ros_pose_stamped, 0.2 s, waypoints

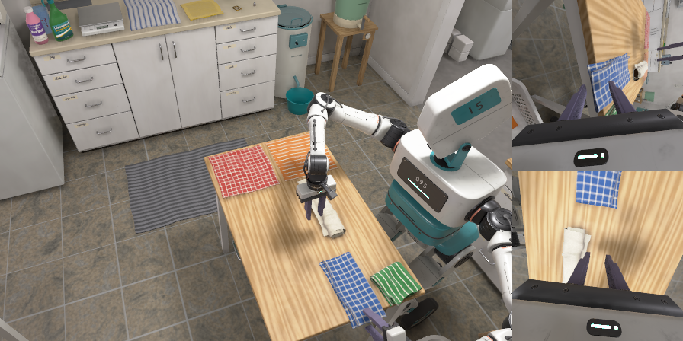R 462 -150 911, -5 6 -100, 99 -16 -6, 37. L 495 231 809, -13 -80 -58, -10 -57 81, 55. Base. Camera 1053 468 2077, -32 -58 -75, -88 48 1
right_pose: {position: {x: 0.4618, y: -0.1495, z: 0.9113}, orientation: {x: -0.761, y: -0.648, z: -0.001, w: 0.037}}
right_gripper: {position: 0.0370}
left_pose: {position: {x: 0.4946, y: 0.2309, z: 0.8089}, orientation: {x: 0.886, y: -0.074, z: -0.035, w: 0.456}}
left_gripper: {position: 0.0547}
base: {forward: 0.0000, left: 0.0000, turn_left: 0.000}

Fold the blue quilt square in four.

right_pose: {position: {x: 0.4618, y: -0.1495, z: 0.9116}, orientation: {x: -0.761, y: -0.648, z: -0.001, w: 0.037}}
left_pose: {position: {x: 0.4927, y: 0.2230, z: 0.8078}, orientation: {x: 0.884, y: -0.071, z: -0.037, w: 0.460}}
base: {forward: 0.0000, left: -0.0001, turn_left: 0.000}
